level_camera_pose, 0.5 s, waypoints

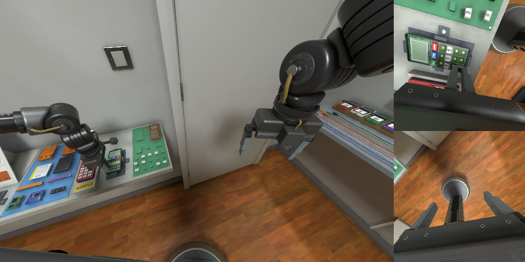R 180 275 208, 0 100 0, 100 0 -7, 110. L -416 540 323, 0 100 0, 35 0 -94, 10. Camera 595, 0 69 72, 100 0 0
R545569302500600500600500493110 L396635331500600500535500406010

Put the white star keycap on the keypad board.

L396637330500600500535500406000
